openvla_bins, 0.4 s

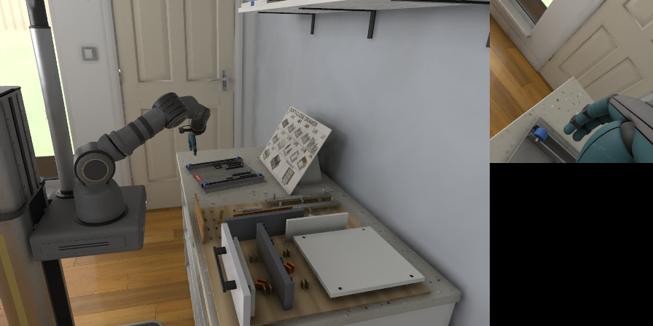R -223 -56 1500, -1 92 38, -34 -36 87, 50, tips 13 6 105, 18 67 106, 4 70 106. Base. Camera 627, 2 -93 -37

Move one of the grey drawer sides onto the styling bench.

163 157 56 126 172 147 94 128 139 128 128 124 128 128 123 128 128 128 128
